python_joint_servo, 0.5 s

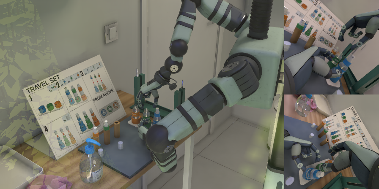R joints 121 -3 53 116 46 24 4, 434 38 149, -1 0 -100, 94 33 0, 35, tips 13 15 105, 20 64 106, 5 62 105, -8 34 54. L joints 57 43 48 97 -58 -6 -32, 412 47 74, -1 -100 -6, -100 1 1, 41, tips 12 -12 104, 20 -66 105, 5 -66 105, -8 -34 55. Torso joints 798. Base. Camera -63 1332 953, 33 -81 -48, -93 -37 0
right.servo_j([2.113, -0.046, 0.919, 2.024, 0.795, 0.412, 0.078])
right.gripper.move(0.035)
right.move_thumb(0.013, 0.015, 0.105)
right.move_index(0.020, 0.064, 0.106)
right.move_middle(0.005, 0.062, 0.105)
right.move_ring(-0.008, 0.034, 0.054)
left.servo_j([0.991, 0.744, 0.840, 1.686, -1.011, -0.097, -0.555])
left.gripper.move(0.041)
left.move_thumb(0.012, -0.012, 0.104)
left.move_index(0.020, -0.066, 0.105)
left.move_middle(0.005, -0.066, 0.105)
left.move_ring(-0.008, -0.034, 0.055)
torso.move(0.798)
base.move(0.000, 0.000, 0.000)

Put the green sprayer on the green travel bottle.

right.servo_j([1.961, -0.144, 0.869, 1.428, 0.465, 0.049, -0.577])
right.move_index(0.020, 0.063, 0.106)
right.move_middle(0.005, 0.063, 0.105)
right.move_ring(-0.008, 0.034, 0.055)
left.servo_j([1.073, 0.633, 0.883, 1.353, -0.893, -0.373, -0.273])
left.gripper.move(0.040)
left.move_thumb(0.013, -0.012, 0.104)
left.move_index(0.021, -0.066, 0.105)
left.move_middle(0.005, -0.065, 0.105)
left.move_ring(-0.008, -0.033, 0.056)
